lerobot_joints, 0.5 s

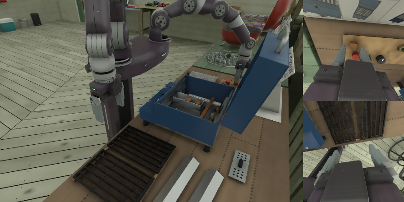R joints 57 2 30 127 1 21 -58, 198 -395 217, 0 1 -100, 0 -100 -1, 94. L joints 30 62 24 51 0 43 -36, 504 443 63, 0 -1 -100, -10 -99 1, 44. Torso joints 725. Base. Camera 582 -745 594, -44 70 -56, 85 53 0
{"right_j1.pos": 56.8, "right_j2.pos": 2.5, "right_j3.pos": 30.3, "right_j4.pos": 126.5, "right_j5.pos": 0.9, "right_j6.pos": 21.4, "right_j7.pos": -57.7, "right_grip.pos": 100, "left_j1.pos": 30.0, "left_j2.pos": 61.8, "left_j3.pos": 23.6, "left_j4.pos": 51.3, "left_j5.pos": 0.5, "left_j6.pos": 43.3, "left_j7.pos": -36.4, "left_grip.pos": 47, "t1.pos": 724.7, "forward.pos": 0.0, "left.pos": 0.0, "turn_left.pos": 0.0}

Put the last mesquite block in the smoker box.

{"right_j1.pos": 56.8, "right_j2.pos": 2.5, "right_j3.pos": 30.3, "right_j4.pos": 126.5, "right_j5.pos": 0.9, "right_j6.pos": 21.4, "right_j7.pos": -57.7, "right_grip.pos": 100, "left_j1.pos": 30.0, "left_j2.pos": 66.8, "left_j3.pos": 22.9, "left_j4.pos": 48.3, "left_j5.pos": 0.5, "left_j6.pos": 42.2, "left_j7.pos": -35.9, "left_grip.pos": 47, "t1.pos": 724.7, "forward.pos": 0.1, "left.pos": 0.0, "turn_left.pos": 0.0}
